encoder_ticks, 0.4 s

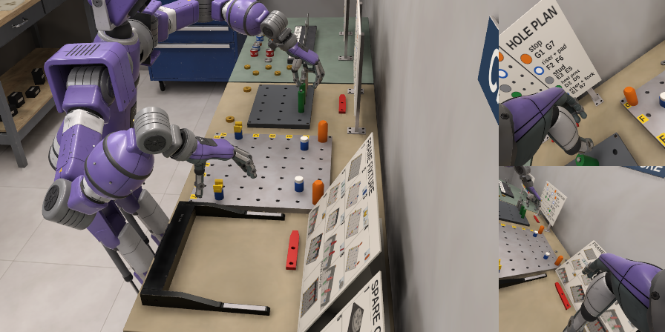R joints 20 59 35 114 90 -91 -20, 388 -383 243, 14 10 -98, 81 56 17, 96, tips 15 -12 123, 21 106 124, 4 106 125, -13 107 122. L joints 97 73 -86 104 64 -55 39, 523 344 134, 0 0 -100, -100 0 0, 38, tips 15 -20 124, 24 -74 126, 6 -74 126, -10 -40 66. Torso joints 496. Base. Camera 626 -1335 924, -15 82 -55, 99 15 -6
2270,2718,2452,3345,3071,1015,1817,96,15,-12,123,21,106,124,4,106,125,-13,107,122,3154,2877,1073,3230,2774,1425,2488,38,15,-20,124,24,-74,126,6,-74,126,-10,-40,66,496,0,0,2048

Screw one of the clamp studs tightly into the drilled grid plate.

2270,2719,2451,3345,3071,1015,1818,96,15,-12,123,21,106,124,4,106,125,-13,107,122,3136,2963,1108,3104,2939,1478,2230,38,15,-20,124,24,-74,126,6,-74,126,-10,-40,66,496,0,0,2048
